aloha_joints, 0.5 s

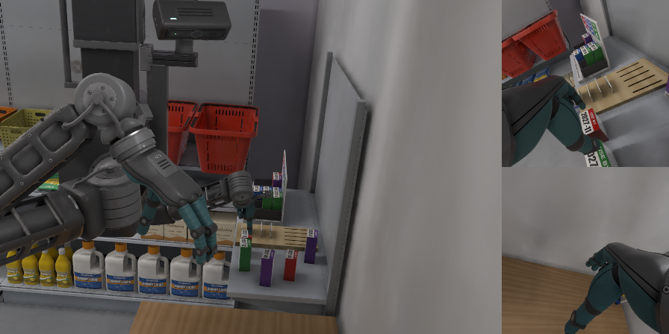R joints 94 136 -36 134 110 -99 32, 174 -490 564, 1 0 -100, 87 -49 1, 96, tips 15 -12 123, 21 106 124, 4 106 125, -13 107 122. L joints -11 8 -8 130 -34 -111 86, 373 328 132, 15 0 -99, -3 -100 0, 39, tips 15 -10 124, 15 -83 125, 6 -44 74, -10 -41 66. Torso joints 475. Base. Camera 211 -1143 953, 9 92 -38, 99 -7 7
[-0.200, 0.142, -0.132, 2.272, -0.596, -1.933, 1.501, 0.40, 0.015, -0.010, 0.124, 0.015, -0.083, 0.125, 0.006, -0.044, 0.074, -0.010, -0.041, 0.066, 1.636, 2.374, -0.633, 2.332, 1.915, -1.728, 0.556, 1.00, 0.015, -0.012, 0.123, 0.021, 0.106, 0.124, 0.004, 0.106, 0.125, -0.013, 0.107, 0.122, 0.475, 0.000, 0.000, 0.000]

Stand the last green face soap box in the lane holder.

[-0.230, 0.089, -0.268, 2.257, -0.692, -1.964, 1.576, 0.40, 0.015, -0.009, 0.124, 0.015, -0.083, 0.125, 0.006, -0.044, 0.074, -0.010, -0.041, 0.066, 1.637, 2.375, -0.634, 2.333, 1.915, -1.727, 0.557, 1.00, 0.015, -0.012, 0.123, 0.021, 0.106, 0.124, 0.004, 0.106, 0.125, -0.013, 0.107, 0.122, 0.475, 0.000, 0.000, 0.000]
